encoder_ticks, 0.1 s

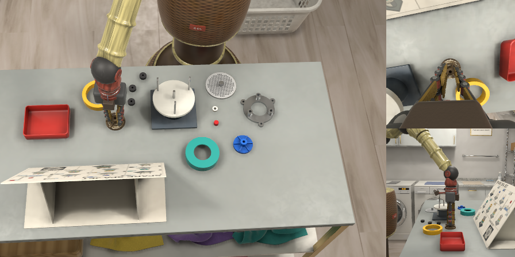R joints 19 34 30 73 0 42 -24, 656 -212 38, 0 0 -100, 9 -100 0, 19. Torso joints 260. Base. Camera 1419 79 1522, -46 -2 -89, -14 99 5
2261,2437,2393,2877,2047,2531,1780,19,260,0,0,2048

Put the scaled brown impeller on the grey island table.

2260,2438,2394,2877,2047,2531,1778,10,260,0,0,2048
